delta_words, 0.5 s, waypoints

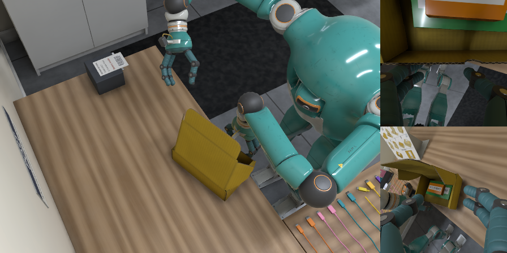R -11 954 786, 7 64 -77, -81 49 33, 65, tips 0 -42 145, 12 40 147, -12 40 147. L 191 1146 665, 0 100 0, -71 0 71, 65, tips 0 42 146, 12 -41 146, -12 -40 147. Base. Camera 1199, 2 84 54, 100 -2 0

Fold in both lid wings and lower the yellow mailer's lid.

R right 0 open 1t500500500i500500500m500501500 L left 4 near 31 cw 13 open 1t500500500i500500500m500500501 B500500500
